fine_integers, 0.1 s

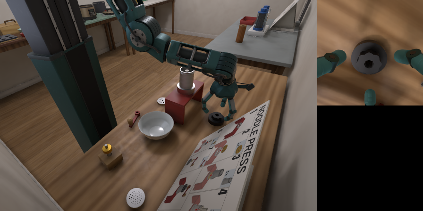R 512 65 61, 0 0 -100, -30 -95 0, 78, tips 0 -48 152, 41 24 152, -41 24 152. Base. Camera 465 -498 526, -28 72 -64, 94 33 -5
51207,6462,6107,-31013,4829,-34,7841,0,-4754,15222,4140,2390,15227,-4085,2359,15248,0,0,0

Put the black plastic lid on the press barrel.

51102,6612,5700,-31195,3521,55,7868,0,-4690,15223,4173,2401,15230,-4031,2348,15248,-1,0,-1
